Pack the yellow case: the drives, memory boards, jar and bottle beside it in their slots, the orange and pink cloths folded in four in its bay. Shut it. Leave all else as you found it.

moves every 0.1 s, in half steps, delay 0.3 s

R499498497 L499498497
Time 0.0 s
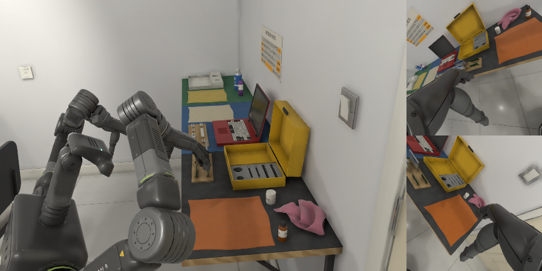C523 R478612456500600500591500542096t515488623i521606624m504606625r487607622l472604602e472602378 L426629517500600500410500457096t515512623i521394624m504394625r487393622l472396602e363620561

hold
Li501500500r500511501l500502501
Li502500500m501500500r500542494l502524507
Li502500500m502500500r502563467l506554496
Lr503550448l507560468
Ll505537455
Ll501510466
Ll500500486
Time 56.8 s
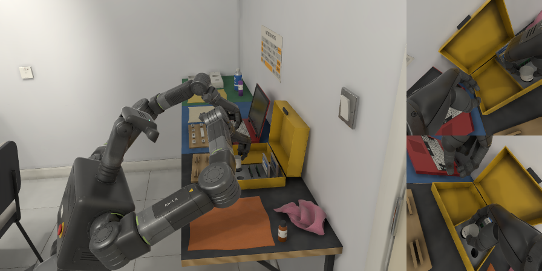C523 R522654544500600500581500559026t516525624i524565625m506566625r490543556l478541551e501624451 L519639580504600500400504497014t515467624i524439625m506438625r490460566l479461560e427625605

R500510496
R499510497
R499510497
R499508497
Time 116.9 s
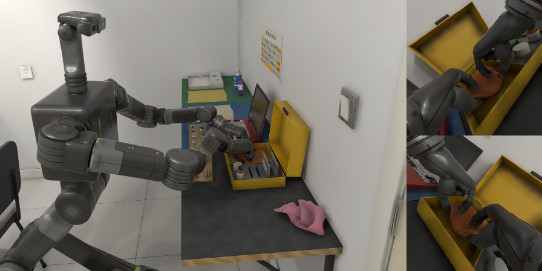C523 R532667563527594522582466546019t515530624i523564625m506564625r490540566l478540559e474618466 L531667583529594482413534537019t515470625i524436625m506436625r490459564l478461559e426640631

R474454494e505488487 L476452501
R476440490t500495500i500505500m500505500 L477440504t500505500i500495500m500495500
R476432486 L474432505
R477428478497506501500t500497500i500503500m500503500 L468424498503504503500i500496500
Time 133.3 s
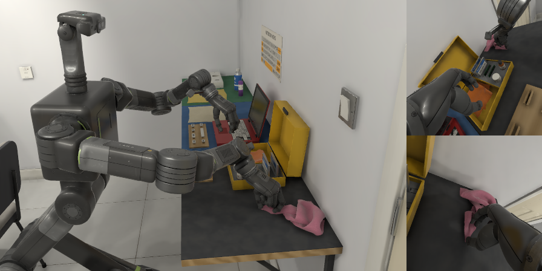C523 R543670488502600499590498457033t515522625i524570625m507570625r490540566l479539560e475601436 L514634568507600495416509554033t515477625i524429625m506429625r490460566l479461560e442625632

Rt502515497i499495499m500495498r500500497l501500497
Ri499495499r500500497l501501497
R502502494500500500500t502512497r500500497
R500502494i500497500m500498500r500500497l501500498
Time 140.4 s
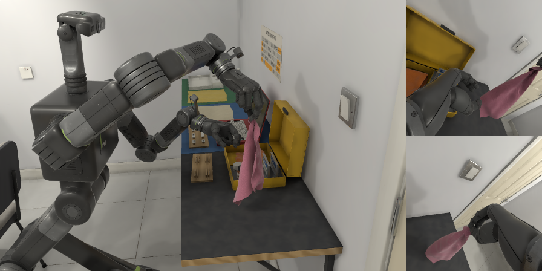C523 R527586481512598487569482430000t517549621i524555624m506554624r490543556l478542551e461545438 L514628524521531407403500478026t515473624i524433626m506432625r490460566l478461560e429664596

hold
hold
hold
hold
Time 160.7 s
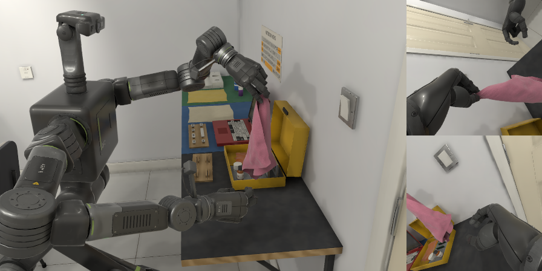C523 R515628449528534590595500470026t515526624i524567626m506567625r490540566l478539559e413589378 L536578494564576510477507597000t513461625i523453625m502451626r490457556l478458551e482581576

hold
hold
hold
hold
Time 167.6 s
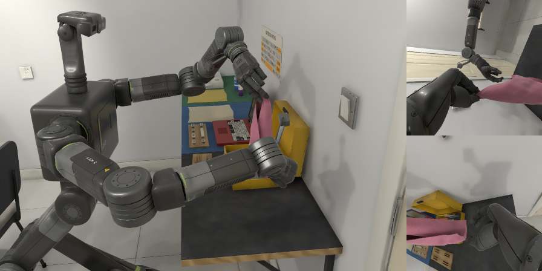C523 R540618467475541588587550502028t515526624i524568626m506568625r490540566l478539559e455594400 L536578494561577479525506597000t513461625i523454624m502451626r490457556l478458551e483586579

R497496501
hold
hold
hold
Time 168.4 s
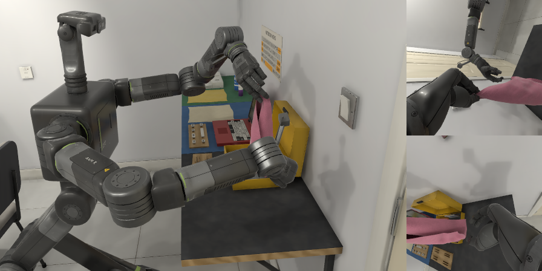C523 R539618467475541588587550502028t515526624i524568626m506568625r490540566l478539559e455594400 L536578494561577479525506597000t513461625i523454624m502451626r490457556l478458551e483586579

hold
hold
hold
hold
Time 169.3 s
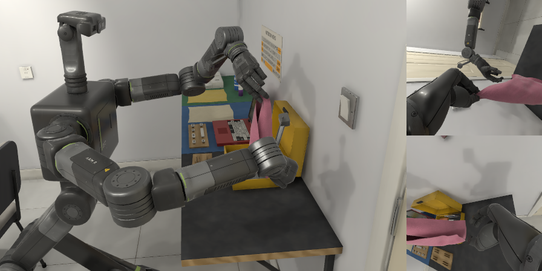C523 R539618467476541588587550501028t515526624i524568626m506568625r490540566l478539559e454594400 L537578494561577479525506597000t513461625i523454624m502451626r490457556l478458551e483586579

R475518550500514500500t500501500i500499500
R486518550t500505499i500497499m500497499
R494516543t500502500i500498500m500498500
R496510531t500505499i500497499m500497499
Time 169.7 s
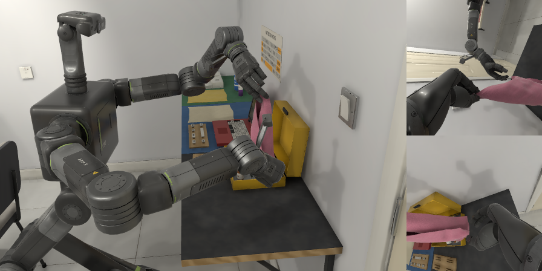C523 R534620473488541590586550489028t515526624i524568626m506568625r490540566l478539559e448593394 L536578494561577479525506597000t513461625i523454624m502451626r490457556l478458551e483586579

R496504520t501510498i499495499m500495499r500500497l501500498 L497498501
R496500509t500498500i500501500m500500501r500500501l501500500
Rt500495501m500502501r500500501
hold
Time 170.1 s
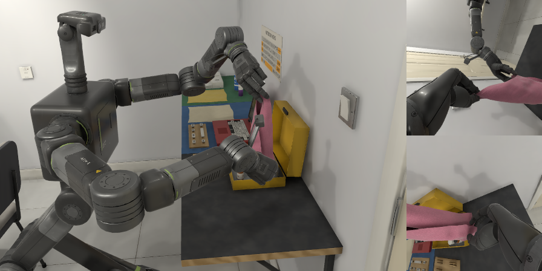C523 R532624481491541591586550486022t515529624i524565625m506566625r490540566l478539559e450593395 L537578494561577479525506597000t513461625i523454624m502451626r490457556l478458551e483586579

hold
Rt500500501m500499500
Rt500505500i500496500m500495500
Rt500506500m500495500
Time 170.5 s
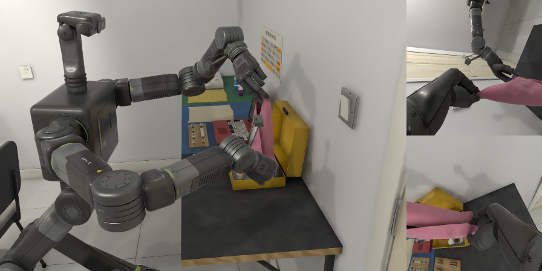C523 R532624482491541591586550486023t515528624i524566625m506566625r490540566l479539559e450593396 L536578494561577479525506597000t513461625i523454624m502451626r490457556l478458551e483586579

Rt500506500i500496500m500495500
Rt500504500i500496500m500495500
Rt500504500i500496500m500495500
Rt500505500i500496500m500494500
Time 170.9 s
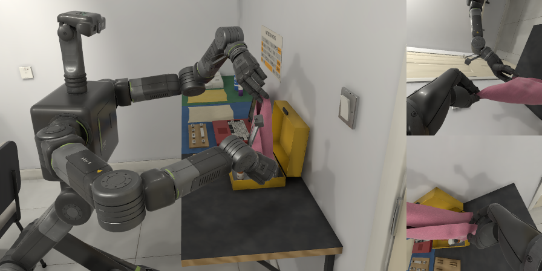C523 R532624482491541591586550486017t515531624i524563625m506562626r490540566l479539559e450593396 L537578494561577479525506597000t513461625i523454624m502451626r490457556l478458551e483586579

Rt500505500i500496500m500494500
Rt500505500i500496500m500494500
Rt500505500i500495500m500494500
Rt500506499i500495500m500494499
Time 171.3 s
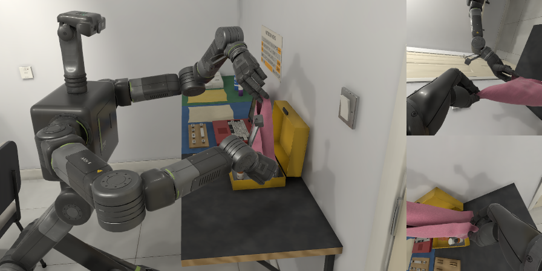C523 R532624482491541591586550486006t515537625i524559625m506556626r490540566l479539559e450593396 L537578494561577479525506597000t513461625i523454624m502451626r490457556l478458551e483586579

Rt500507499i500495500
Rt500503499i500494499m500497498
Ri499493498
Rt500509497i499497499m499493497
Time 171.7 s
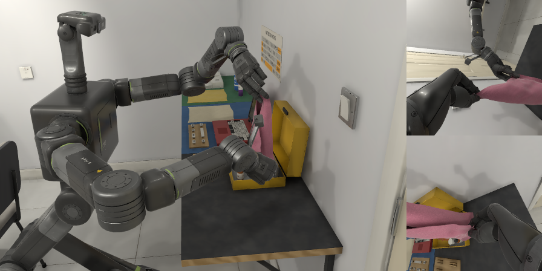C523 R532624482491541591586550486000t515539626i524554626m507552627r490540566l479539559e450593396 L537578494561577479525506597000t513461625i523454624m502451626r490457556l478458551e483586579

Rt501516495i498495498m499491496r500500497l500500498
Rt502522492i497492497m498488494
Rr500500497l500500497
Rr500500497
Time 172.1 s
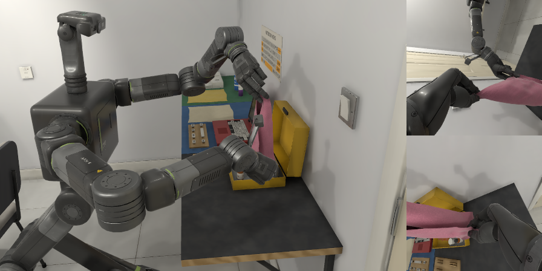C523 R532624482491541591586550486000t515538626i525550625m507551627r490540566l479539559e450593396 L537578494561577479525506597000t513461625i523454624m502451626r490457556l478458551e483586579

Ri497492496r500500497l501501498
Rr500500497l501501498
Rr500500497l500501498
Rl500500498
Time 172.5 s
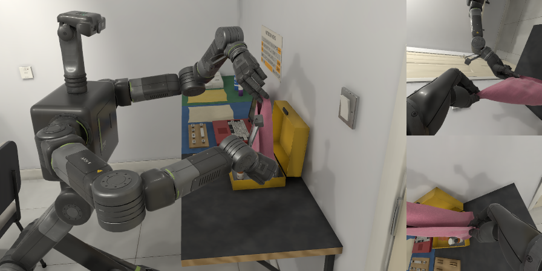C523 R532624482491541591586550486000t515542625i524551626m503547625r490540562l479540556e450593396 L537578494561577479525506597000t513461625i523454624m502451626r490457556l478458551e483586579

R494498504498502499500r500501497l500500498 L499498504
R486496507493504501500l500501498e500480500 L501500509500498504500
R472494515486510503500e498462499 L505506515500494511500
R456492523474518505500m502493496r499501499l500501499 L512510524501492518500
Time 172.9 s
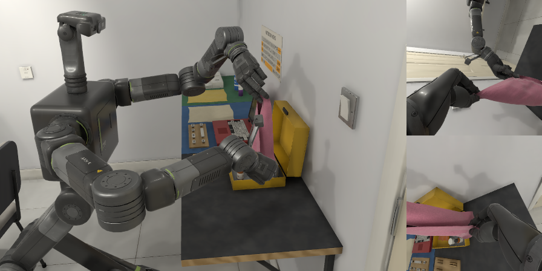C523 R532624482491541591586550486000t515544624i524552626m503547625r490540559l479541554e450593396 L537578494561577479525506597000t513461625i523454624m502451626r490457556l478458551e483586579

R442490531465524507500 L515518532503490525500
R435488532460526508500r499502499 L518520535503490529500
R434486536459528510500 L519526533503488531500
R436482537459528510500 L520530532503488529500
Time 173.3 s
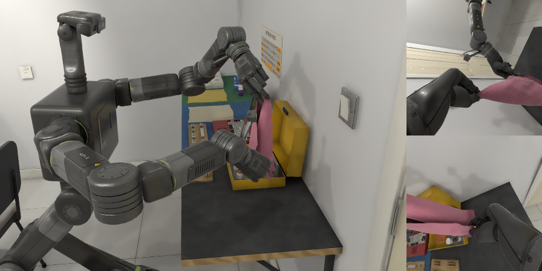C523 R528624484496549587584550476000t515544624i524552626m503547625r490541557l478542552e449586395 L538579496556581481522508597000t513461625i523454624m502451626r490457556l478458551e483586579

R435474538459528510500 L520536530503488529500
R432468541457530511500 L521544532503488531500
R432466546457530511500e542410603 L520548532503488531500
R438466546457530511500 L514548529503488529500
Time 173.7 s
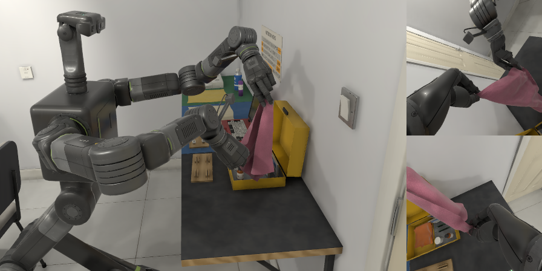C523 R516622489507570571574544449000t516544624i524552626m504547625r490543556l478542551e453574401 L541585503540591486512509599000t513461625i523454624m502451626r490457556l478458551e483585578

R443466546457528511500 L508548527503488529500
R449466546459528511500 L505550526503488529500
R455466547459526510500 L502548522503488529500
R461468544462526508500e507454628 L498546521504490527500
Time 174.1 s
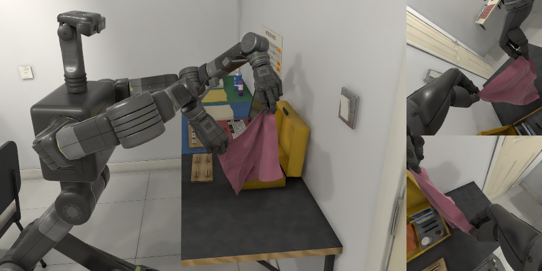C523 R504617496515588545559529425000t516544624i524552626m505547625r490543556l478542551e460557419 L545595509521597491502509600000t513461625i523454624m502451626r490457556l478458551e483586575

R465474538468522509500e493458609 L497538518502492522500
R475482524478516506500e485464580 L497526514502494516500
R486490514488508504500e488478545 L497512507501496507500
R492494503 L497502501
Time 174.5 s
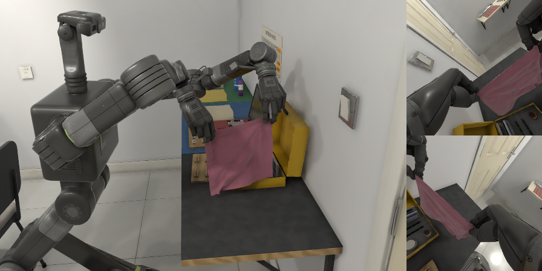C523 R495611503515597517542509410000t516543624i524553626m505546625r490543556l478542551e463546444 L545605514501600493493507600000t513461625i523453624m502451626r490457556l478458551e483588573

hold
L501498498
hold
hold
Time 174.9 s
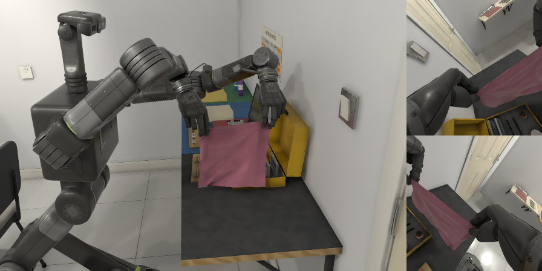C523 R492609507513599505535500406000t516544624i524553626m505546625r490543556l478542551e461541455 L544609516494600494490505599000t513461625i523453625m502451626r490457556l478458551e483590573

B499500499
B490499492
B476497481
B460496469
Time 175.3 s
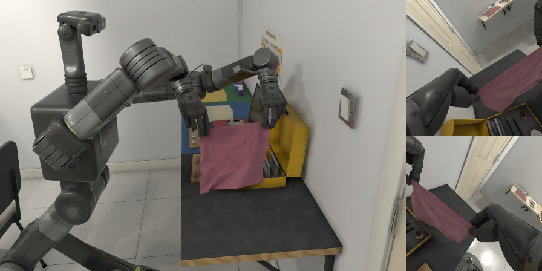C523 R492609507513599505535500406000t516544624i524553626m505546625r490543556l478542551e461541455 L544609515494600494490505599000t513461625i523453625m502451626r490457556l478458551e483590573

B453496463
L487490499501500498500 B454496464
B467497474
hold
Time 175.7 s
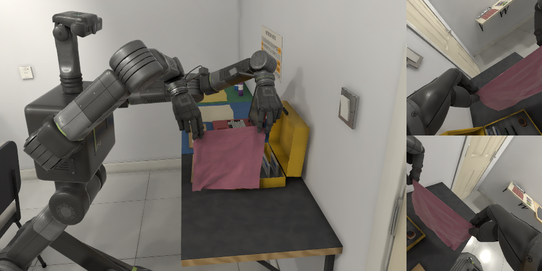C523 R484609502513599504530500405000t517544624i524554626m505546625r490543556l478542551e450540452 L537610508493600494494505600000t513461625i523453625m502451626r490457556l478458551e478590569

hold
hold
hold
hold
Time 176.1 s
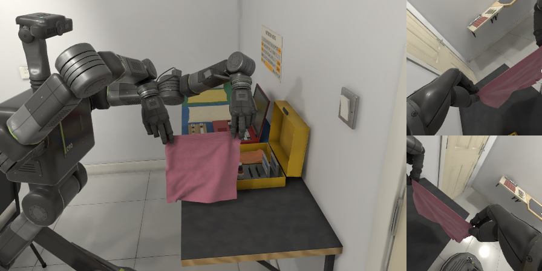C523 R465608494515599503523500403000t517544624i524554626m505546625r490543556l478542551e431541447 L517608496494600495502505600000t513461625i523453625m502451626r490457556l478458551e467589561

hold
hold
hold
hold
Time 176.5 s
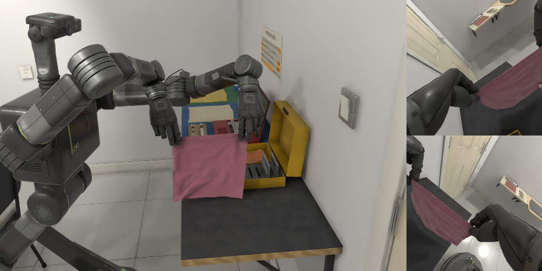C523 R470609494513599503523500403000t517544624i524554626m505546625r490543556l478542551e432541447 L522610497492600495501505600000t513461625i523453625m502451626r490457556l478458551e468590561

hold
hold
R496496500500500500500 L496496500
hold
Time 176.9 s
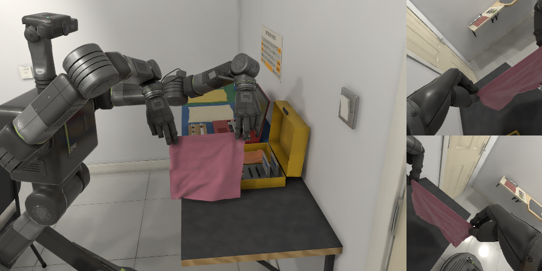C523 R468609494514599503523500403000t517544624i524554626m505546625r490543556l478542551e432541447 L521609497493600495501505600000t513461625i523453625m502451626r490457556l478458551e468589561

L497498501500500500500
hold
hold
R496500499
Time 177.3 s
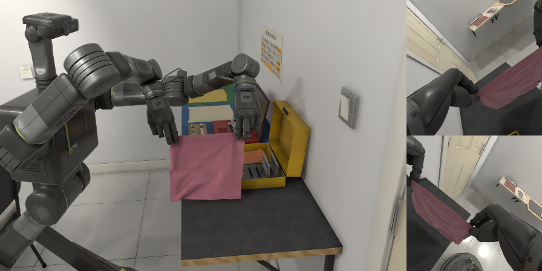C523 R468608494514599502523499403000t517544624i524554626m505546625r490543556l478542551e432540447 L521609497493600495501505600000t513461625i523453625m502451626r490457556l478458551e468590562

R496500499
hold
hold
hold
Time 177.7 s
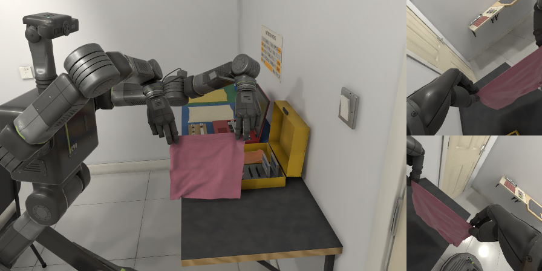C523 R468608494514599502523499403000t517544624i524554626m505546625r490543556l478542551e432540447 L521609497492600495501505600000t513461625i523453625m502451626r490457556l478458551e468590562

hold
hold
hold
hold
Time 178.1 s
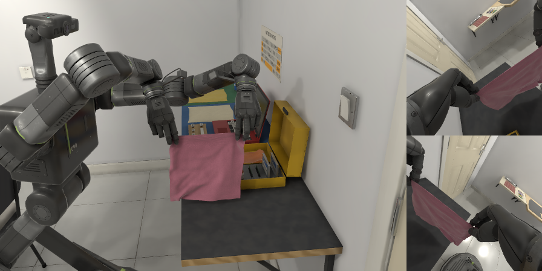C523 R468608494514599502523499403000t517544624i524554626m505546625r490543556l478542551e432540447 L521609497492600495501505600000t513461625i523453625m502451626r490457556l478458551e468590562

hold
hold
hold
hold
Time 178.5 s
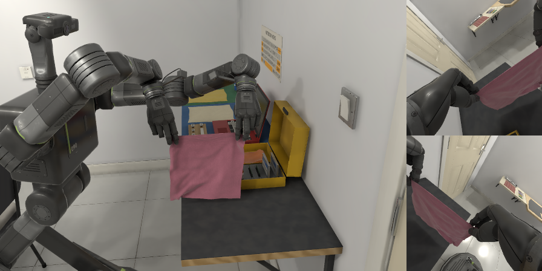C523 R468608494514599502523499403000t517544624i524554626m505546625r490543556l478542551e432540447 L521609497492600495501505600000t513461625i523453625m502451626r490457556l478458551e468590562

hold
hold
hold
hold
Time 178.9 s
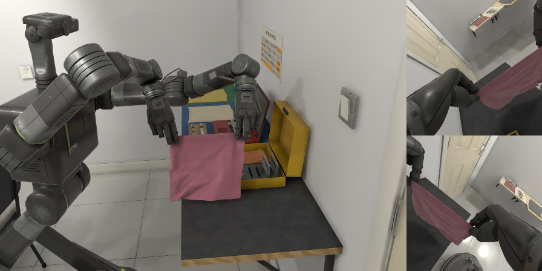C523 R468608494514599502523499403000t517544624i524554626m505546625r490543556l478542551e432540447 L521609497492600495501505600000t513461625i523453625m502451626r490457556l478458551e468590562

hold
hold
hold
hold
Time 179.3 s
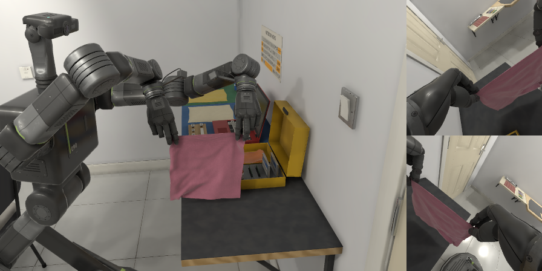C523 R468608494514599502523499403000t517544624i524554626m505546625r490543556l478542551e432540447 L521609497492600495501505600000t513461625i523453625m502451626r490457556l478458551e468590562

hold
hold
hold
hold
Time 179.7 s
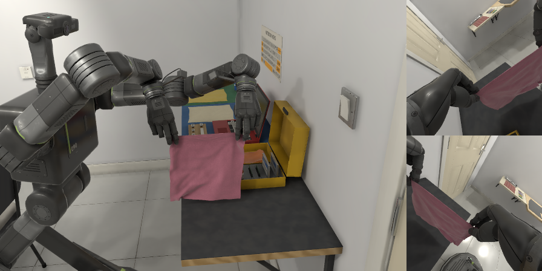C523 R468608494514599502523499403000t517544624i524554626m505546625r490543556l478542551e432540447 L521609497492600495501505600000t513461625i523453625m502451626r490457556l478458551e468590562

hold
hold
hold
hold
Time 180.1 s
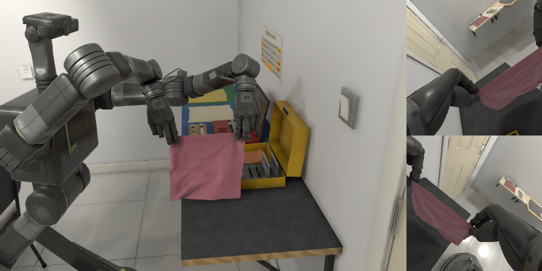C523 R468608494514599502523499403000t517544624i524554626m505546625r490543556l478542551e432540447 L521609497492600495501505600000t513461625i523453625m502451626r490457556l478458551e468590562

R497506490 L499500491499500497500
R499512482 L500506483497500497500
R501524466 L500516468496500494500
R503532454 L503524456494500493500
R504542441 L503530443492500493500
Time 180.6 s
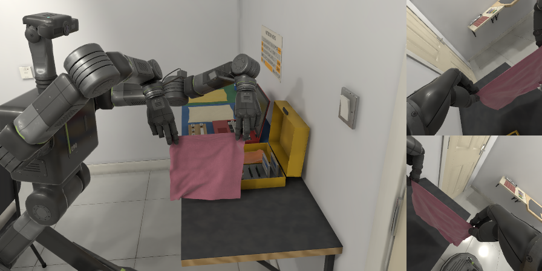C523 R468609494514599502523499403000t517544624i524554626m505546625r490543556l478542551e432541447 L521610497492600495501505600000t513461625i523453625m502451626r490457556l478458551e468590561

R505546435 L503534439490500492500
R503550434502498501500 L502538436490500492500
R502550436 L501542440490500492500
R502554436 L501546440489502491500
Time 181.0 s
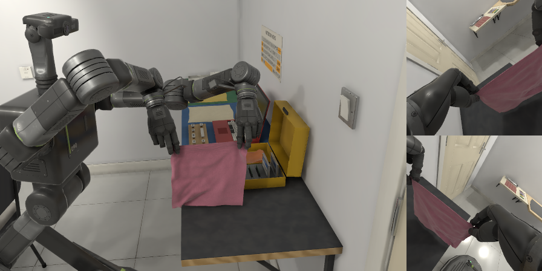C523 R470614486514599502523499403000t517544624i524554626m505546625r490543556l478542551e432543440 L522614489496600491501509600000t513461625i523453625m502451626r490457556l478458551e467593558

R501558434 L499552439485502490500
R499560437501498503500e497528454 L500556442485500490500e493532480
R500564442500498504500 L498560445483500489500e494530489
R500566446499496504500 L498562452480498490500e493536495
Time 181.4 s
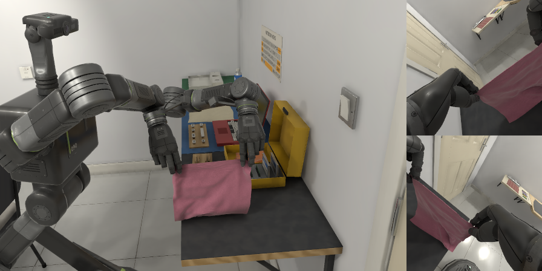C523 R471624474513599503523500403000t517544624i524554626m505546624r490543556l478542551e432548430 L523623476501599485502515599000t513461625i523453625m502451626r490457556l478458551e466598551

R499572450499494504500 L498568458478498489500e492548499
R499570459499494504500 L498570462479498487500e491550501
R498564467500494504500 L499560470481500488500e488540497
R497546475 L497542480484500491500e491530496
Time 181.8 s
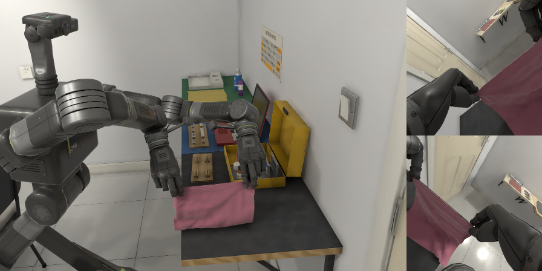C523 R471637462511599503524500403000t517544624i524554626m505546624r490543556l478542551e432554422 L523635464508596474504526597000t513461625i523453625m502451626r490457556l478458551e465605548

R496532483501496503500 L498528488490498494500e493520497
R497516492 L498514495493498495500e496512499
R496506499500498500500 Le499504497
hold
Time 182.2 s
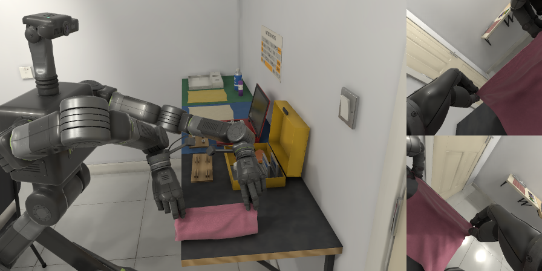C523 R472649454509600502528500404000t517544624i524554626m505546624r490543556l478542551e433560418 L524647457515591462506537593000t513461625i523453625m502451626r490457556l478458551e463613548

hold
hold
R496502509499498502500 L497498512501500503500
R496504520497496501500 L497502523504500506500
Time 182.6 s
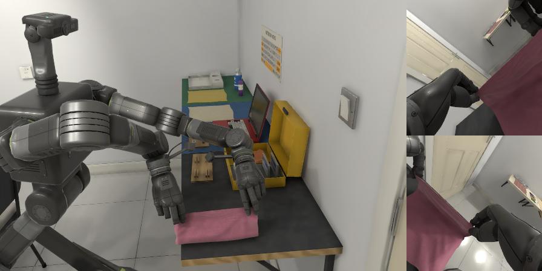C523 R472651453509600502529500404000t517544624i524554626m505546625r490543556l478542551e433562417 L524649456517590460506540592000t513461625i523453625m502451626r490457556l478458551e462615549

R495510535493492501500 L497508540507498509500
R492516546491490501500 L495516554509498510500
R491524555490486503500 L495524567508496512500
R491530559488484502500 L493532571506496513500
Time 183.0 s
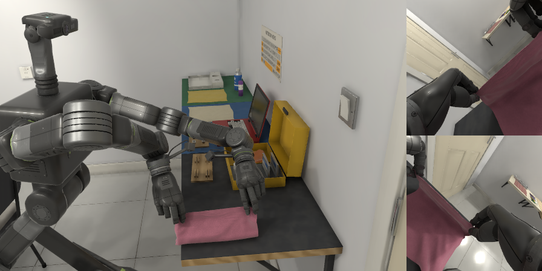C523 R472652455508600501530499405000t517544624i524554626m505546625r490543556l478542551e434562418 L523650458515591461505538592000t513461625i523453625m502451626r490457556l478458551e463615550

R492534557489482500500e536540555 L494538569504496512500
R492536553490482498500e531552545 L494540564502498512500
R491536548492484499500e528564533 L494538558503498510500
R493534545492486499500e524564531 L494536553503498508500
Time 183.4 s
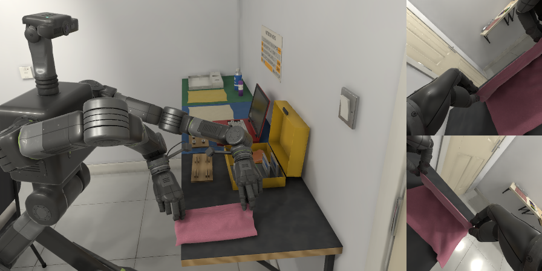C523 R470657465507600495539492408000t516544624i524553626m505546625r490543556l478542551e440565429 L522656470508594466499534594000t513461625i523453625m502451626r490457556l478458551e463618559

R492530540491486501500 L496532548504498506500
R494526536492488499500 L496528542505498504500
R496518526494490500500 L496520531503498503500
R495512517496494499500 L498512521
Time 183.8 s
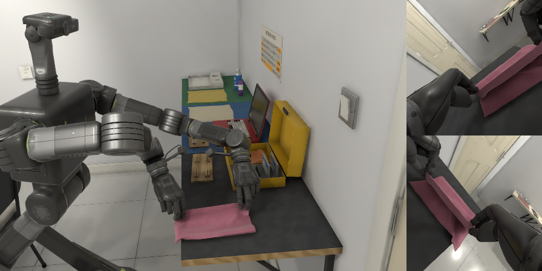C523 R469664474508599489548487413000t516544624i524553626m505546625r490543556l478542551e446576437 L521664481503594467496533594000t513461625i523453625m502451626r490457556l478458551e462623568

R495506507 L500504511
L499498504502500501500
hold
hold
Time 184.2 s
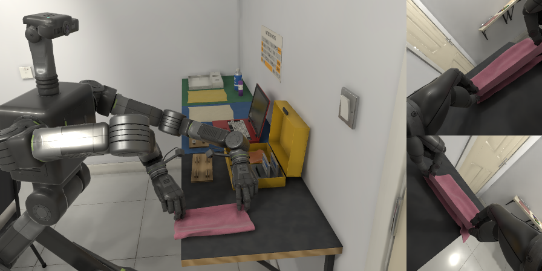C523 R469668479509599486553483417000t516544624i524554626m505546625r490543556l478542551e448580443 L520668487502595469494531595000t513461625i523453625m502451626r490457556l478458551e461625572

hold
R498498495 L501498498
R499498491 L500498494
R498500488 L500498489
R498500488i497489496 L500496489
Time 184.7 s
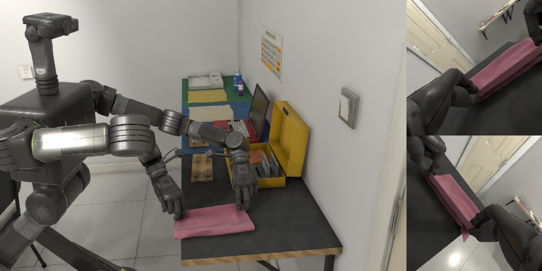C523 R469668479510599486553483417000t516544624i524554626m505546625r490543556l478542551e448581444 L520668487502595469494531595000t513461625i523453625m502451626r490457556l478458551e461625572

Rt500510496i498494498m501499498r500499502l501499501 Lt503486495i499502499m504505497r500501502l500501501
Rt499497499i499503499m501509500r500499503l500499503 Lt502499498i501490502m504495498r500501504l501502505
Rt498488500i500511500m501516501r500498508l501497506 Lt502508499i501485501m503487499r500502508l501503506
Rt497485501i499508499m501516502r500499505l501498506 Lt501510499i501484501m501487499r500501505l500501505
